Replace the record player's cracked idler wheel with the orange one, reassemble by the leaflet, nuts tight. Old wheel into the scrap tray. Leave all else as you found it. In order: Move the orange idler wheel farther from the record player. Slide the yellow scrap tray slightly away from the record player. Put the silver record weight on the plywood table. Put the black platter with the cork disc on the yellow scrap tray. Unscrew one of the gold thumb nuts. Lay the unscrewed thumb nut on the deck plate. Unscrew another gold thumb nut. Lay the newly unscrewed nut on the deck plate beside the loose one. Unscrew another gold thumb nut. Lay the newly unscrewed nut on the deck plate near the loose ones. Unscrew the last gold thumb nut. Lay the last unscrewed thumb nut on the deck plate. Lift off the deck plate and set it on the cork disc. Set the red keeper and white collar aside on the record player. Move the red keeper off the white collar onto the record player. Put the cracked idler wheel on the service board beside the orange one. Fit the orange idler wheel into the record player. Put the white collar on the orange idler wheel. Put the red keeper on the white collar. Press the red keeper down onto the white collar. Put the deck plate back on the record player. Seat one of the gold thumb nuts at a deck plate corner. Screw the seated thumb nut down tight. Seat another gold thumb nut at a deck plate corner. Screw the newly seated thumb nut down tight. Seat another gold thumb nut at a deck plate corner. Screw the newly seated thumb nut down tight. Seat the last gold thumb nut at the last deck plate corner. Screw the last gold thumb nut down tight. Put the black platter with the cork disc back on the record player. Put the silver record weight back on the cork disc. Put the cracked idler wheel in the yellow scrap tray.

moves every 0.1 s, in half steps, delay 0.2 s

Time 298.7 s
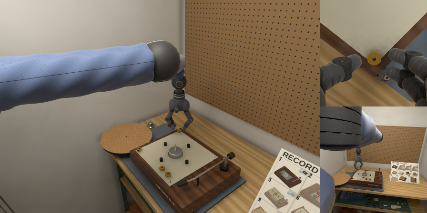C528 R518664501500600500404500527040t500470676i515534677m485530678e497543401

R439500415500466500500
R436500416499466502500i500499500e526482426
R440502413499466502500e523482426
R443502413499466502500
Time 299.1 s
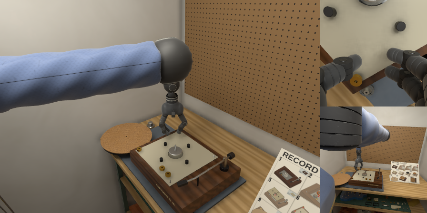C528 R508663486501600501400501502036t500470677i515529678m485529678e503540385

R452502407499466502500
R463502402499466502500
R476500399498464503500e515490411
R488500397498466503500e510486415
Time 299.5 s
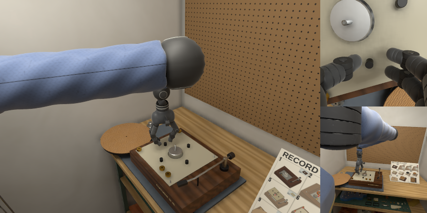C528 R497663467501600501403502477036t500470677i515529678m485529678e508537368

R496502398499466502500
R501500402500466500500
R501508416499478502500
R500508440499492502500
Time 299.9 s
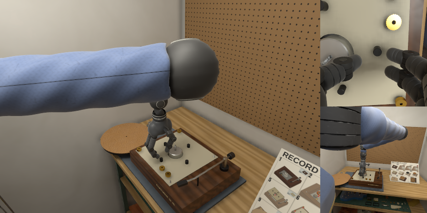C528 R494663446501600501412501452036t500470677i515529678m485529678e510534348

R499518466
R499524487
R498520499
hold
